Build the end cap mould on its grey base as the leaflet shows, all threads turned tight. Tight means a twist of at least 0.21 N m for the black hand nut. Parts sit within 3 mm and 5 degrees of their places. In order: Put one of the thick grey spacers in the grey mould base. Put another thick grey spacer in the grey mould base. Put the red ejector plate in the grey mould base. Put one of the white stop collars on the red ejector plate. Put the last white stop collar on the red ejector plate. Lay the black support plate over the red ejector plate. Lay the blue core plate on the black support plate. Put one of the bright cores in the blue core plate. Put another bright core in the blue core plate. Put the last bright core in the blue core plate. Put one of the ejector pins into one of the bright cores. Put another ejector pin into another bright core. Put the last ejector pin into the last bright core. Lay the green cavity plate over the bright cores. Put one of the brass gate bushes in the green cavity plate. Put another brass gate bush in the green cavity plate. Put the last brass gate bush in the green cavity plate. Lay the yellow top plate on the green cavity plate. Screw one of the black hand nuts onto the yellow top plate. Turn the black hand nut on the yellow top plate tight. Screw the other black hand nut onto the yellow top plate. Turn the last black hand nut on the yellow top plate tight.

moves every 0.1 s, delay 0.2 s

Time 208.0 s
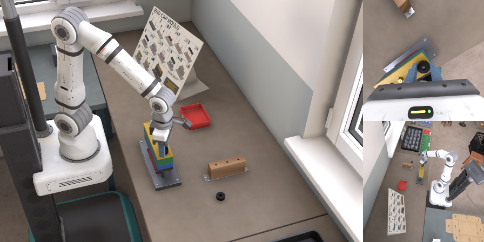C540 R480783539500600499470499405032e409673569

R501499499499556500500
R501499499499556500500
R501499499499556500500
R501499499499556500500
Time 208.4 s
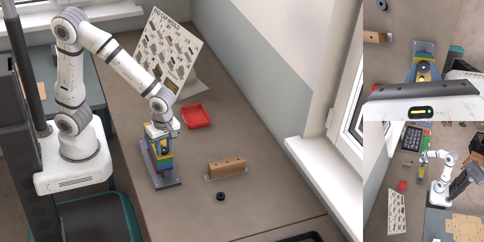C540 R480783539500600499409500458032e408673569

R501499499500556500500
R500499499500556500500
R500499499499556500500
R500499499499557500500
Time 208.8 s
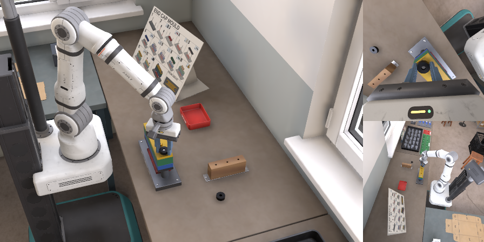C540 R480783539500600499407500538032e409673569

R500499499500557500500
R500500499500556499500
R500499499499552499500
R500499499499533500500
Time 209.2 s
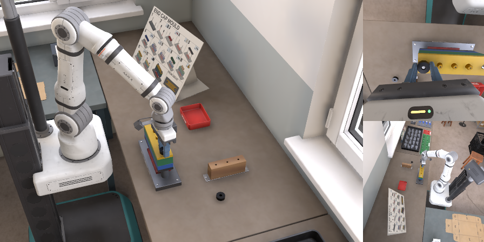C540 R480783539500600499465501594032e409673569

R500499500500513500500
hold
hold
hold
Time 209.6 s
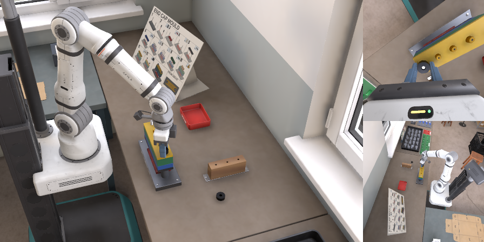C540 R480783539500600499515501599032e409673569

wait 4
R500498500500500500510
hold
hold
hold
R500500500500488500500
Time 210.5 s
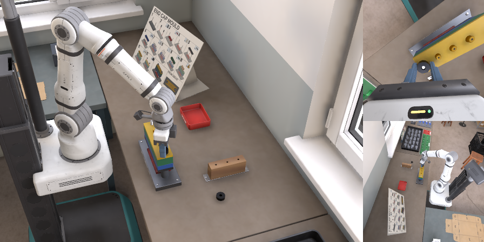C540 R480783539500600499515501599038e408673569

R500500500500466500500
R500500500500450500500
R500500500500445500500
R500500500500445500500
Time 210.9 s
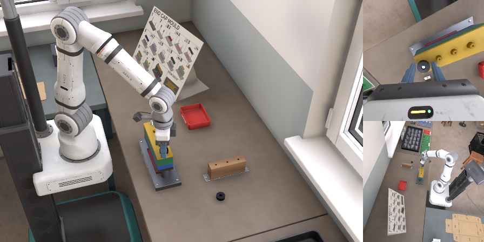C540 R480783539501600499492501600042e408673569

R500500500500445500500
R500500500500445500500
R500500500500444500500
R500500500500444500500
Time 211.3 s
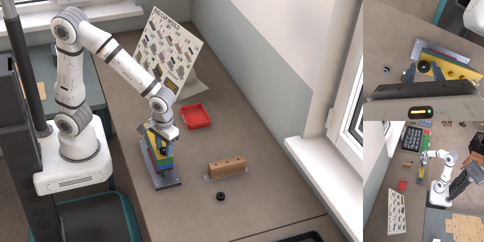C540 R480783539501600499423501564042e408673569

R500500500500445500500
R500500500500445500500
R500500500500444501500
R500500500500444501500
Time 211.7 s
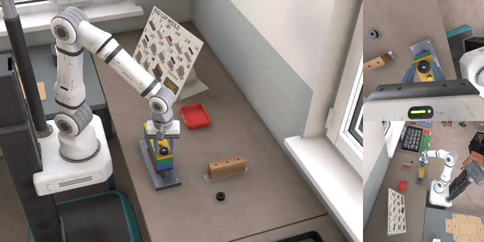C540 R480783539501600499401501488042e408673569

R500500500500445500500
R500500500500445500500
R500499500500445500500
R500500500500444500500
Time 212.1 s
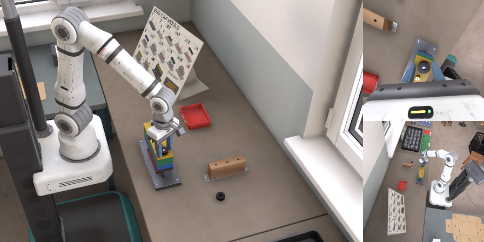C540 R480783539500600499441500419042e409673569

R500500500500444500500
R500500500500445500500
R500499500500445500500
R500499500500444500500
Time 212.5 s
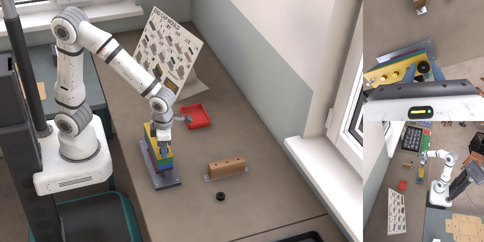C540 R480783539500600499518499402042e408673569

R500500500500444500500
R500500500500445500500
R500500500500445500500
R500500500500445500500
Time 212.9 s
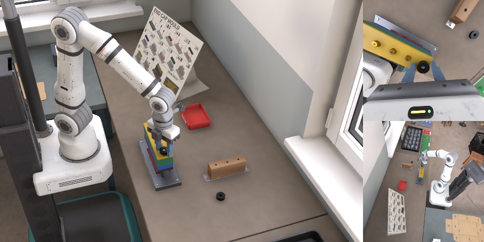C540 R480783539500600499584499446042e408673569

R500500500500444500500
R500500500500444500500
R499500500500445500500
R500500500500455500500
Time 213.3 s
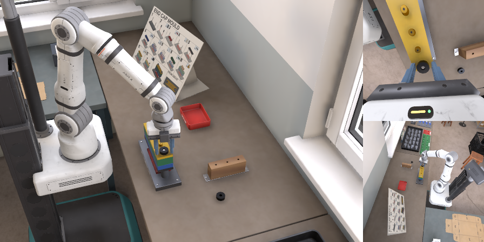C540 R480783539500600499597500523042e408673569

R500499500500472500500
R500499500500487500500
hold
hold
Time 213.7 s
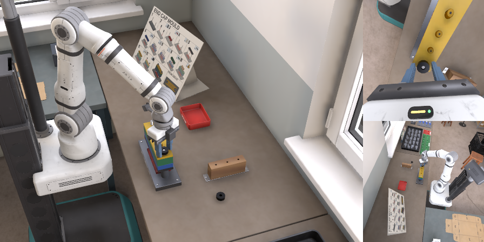C540 R480783539500600499565500576042e408673569

hold
R500500500500500500460
R500500500500500500460
R500500500500500500460
hold
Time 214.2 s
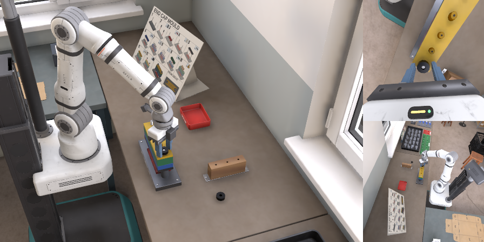C540 R480783539500600499562501579042e408673569

R500500500500501500467
hold
R500500500500512500500
R500500500500534500500
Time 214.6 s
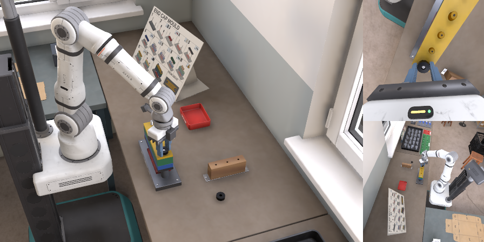C540 R480783539500600499562501578032e408673569

R500500500500550500500
R500500500500555500500
R500500500500556500500
R501500500500556500500
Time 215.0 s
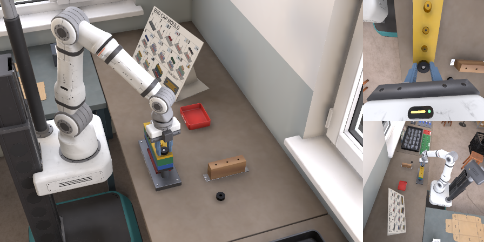C540 R480783539500600499593500537032e408673569

R501500500500556500500
R501500500499556500500
R501500500499557500500
R501500500500557499500
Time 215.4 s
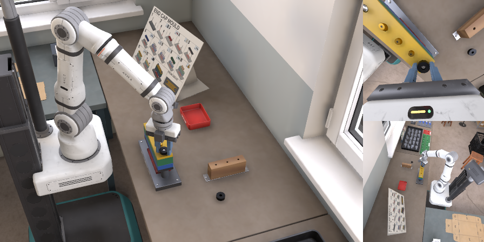C540 R480783539500600499590500457032e408673569

R501500500500556499500
R501500500500556499500
R501500500500556500500
R501500500499556500500
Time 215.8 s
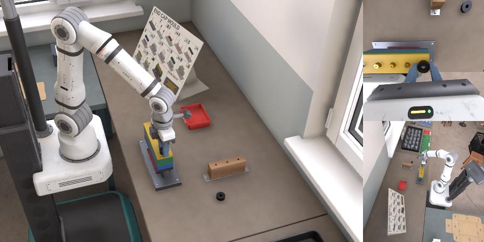C540 R480783539500600499530499405032e408673569

R501500500499556500500
R501500500499556500500
R501500500500556500500
R501500499500556499500
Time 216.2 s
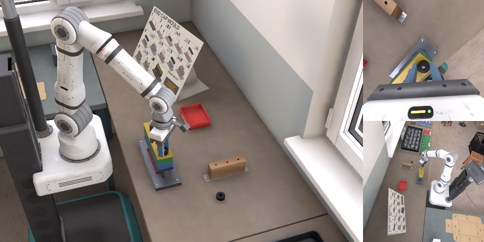C540 R480783539500600499451499413032e408673569

R501500499499557500500
R501500499499557500500
R501500499500556500500
R501500499500556499500
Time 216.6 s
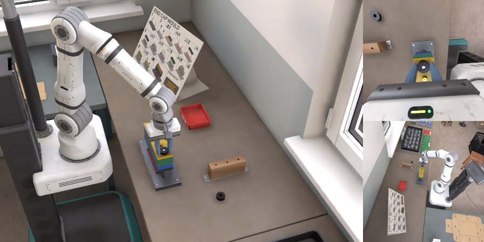C540 R480783539500600499403500478032e409673569

R501500499499556500500
R501500499499556500500
R501500499500556499500
R500500499500556499500
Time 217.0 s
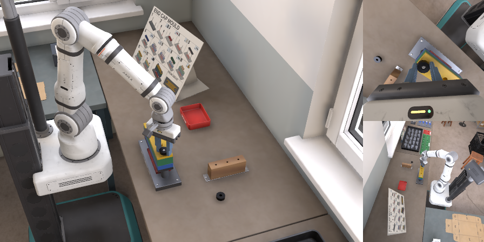C540 R480783539500600499417500556032e409673569

R500500499499556500500
R500500499499557500500
R500500500499544500500
R500500500499522500500
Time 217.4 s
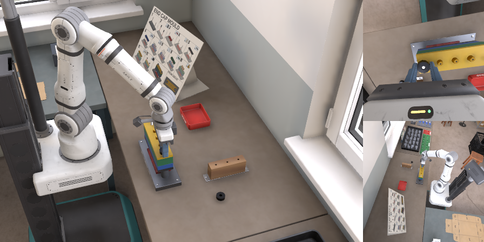C540 R480783539500600499484500599032e409673569

hold
hold
hold
hold
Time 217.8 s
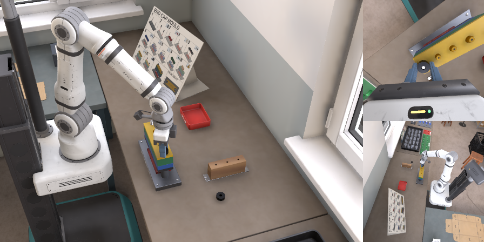C540 R480783539500600499514501599032e409673569

R500501500
hold
R500501500500500500500
hold
hold
R500501500500500500510
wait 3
R500500500500496500500
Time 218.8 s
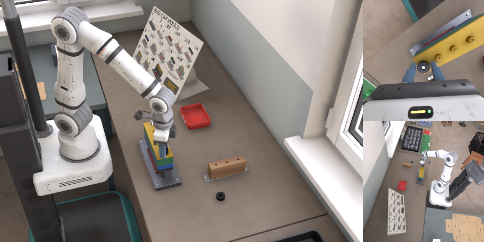C540 R480783539500600499514501599042e409673569

R500500500500478500500
R500500500500457500500
R500500500500447500500
R500500500500445500500
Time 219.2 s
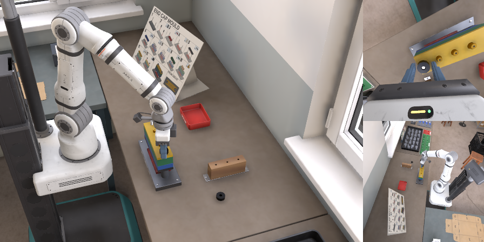C540 R480783539500600499493501600042e409673569

R500500500500444500500
R500499500500444500500
R500499500500445500500
R500500500500445500500
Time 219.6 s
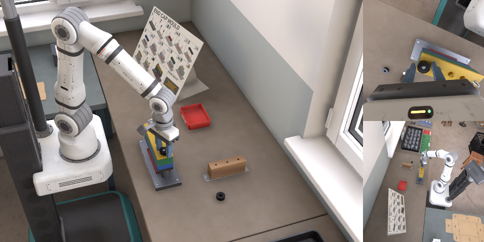C540 R480783539501600499423501563042e409673569

R500500500500445501500
R500500500500444501500
R500500500500444500500
R500500500500445500500
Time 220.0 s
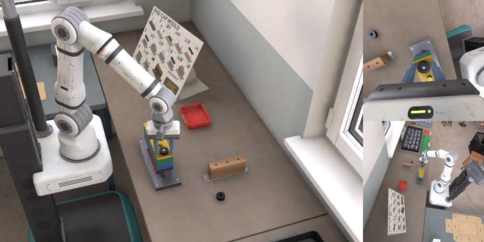C540 R480783539500600499401500488042e409673569

R500500500500445500500
R500500500500444500500
R500500500500444500500
R500500500500445501500
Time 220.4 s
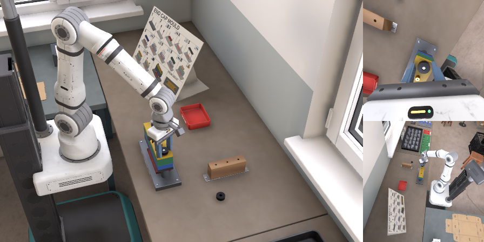C540 R480783539501600499441500419042e409673569

R500500500500445501500
R500500500500445500500
R500499500500444500500
R500499500500444500500
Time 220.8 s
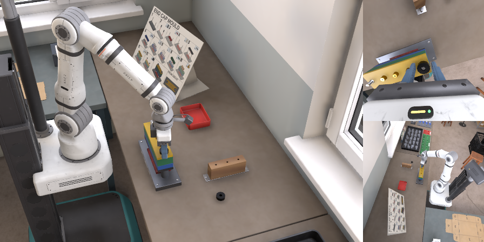C540 R480783539500600499518499402042e409673569

R500500500500445500500
R499500500500445500500
R500500500500444500500
R500500500500444500500
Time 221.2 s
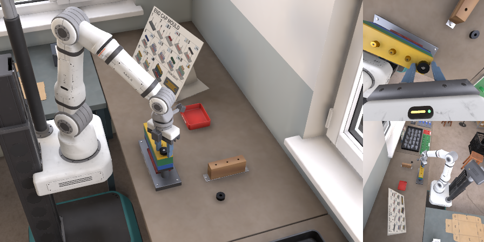C540 R480783539500600499584499445042e409673569

R500500499500445500500
R500500500500445500500
R500500500500445500500
R500500500500448500500
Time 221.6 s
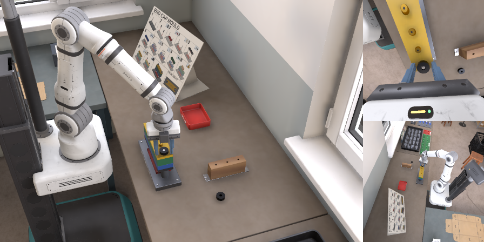C540 R480783539500600499597500523042e409673569

R500500500500463500500
R500500500500480500500
hold
hold
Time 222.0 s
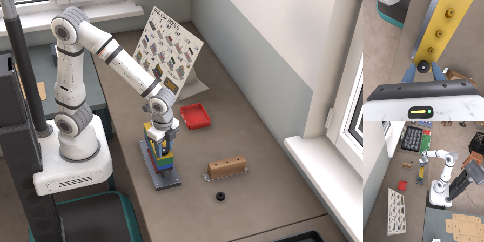C540 R480783539500600499565500576042e409673569

R500499500500500500500
R500499500500500500460
hold
R500500500
hold
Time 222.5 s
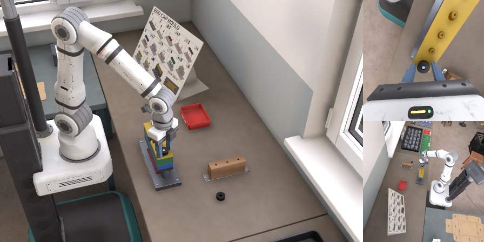C540 R480783539500600499562500579037e409673569

hold
hold
R500500500500511500500
R500500500500532500500
R500500500500547500500
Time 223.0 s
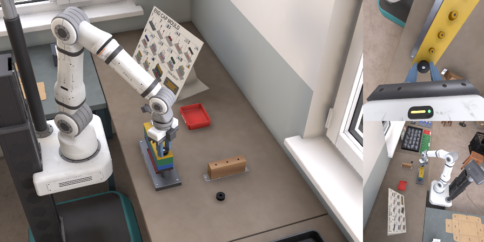C540 R480783539500600499562500579030e409673569

R500500500500552500500
R500500500500553500500
R500500500500553500500
R500500500500553500500
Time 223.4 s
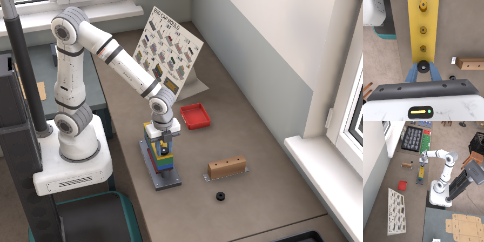C540 R480783539500600499595500531030e409673569

R501500500500553500500
R501500500500553500500
R501500500500553500500
R501500500500553500500
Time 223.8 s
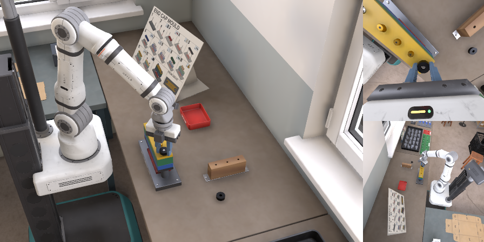C540 R480783539500600499590500456030e409673569

R501500500499553500500
R501500500499553500500
R501500500499553500500
R501500500499553500500
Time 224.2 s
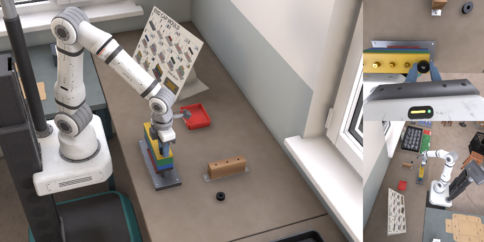C540 R479783539500600499533499406030e409673569

R501500500499553500500
R501500499499553500500
R501500499499553500500
R501500499499553500500
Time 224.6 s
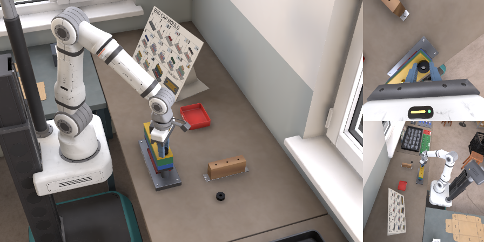C540 R480783539500600500457500410030e409673569

R501500499499553500500
R501500499499544500500
R501500499500528500500
R500500500500515500500
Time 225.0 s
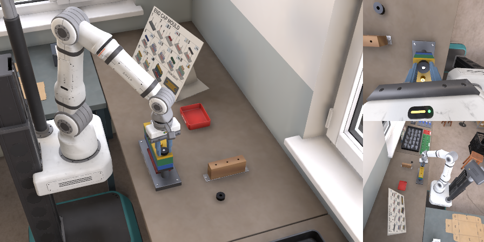C540 R480783539500600499407500464030e409673569

hold
hold
hold
R501500500500502500513
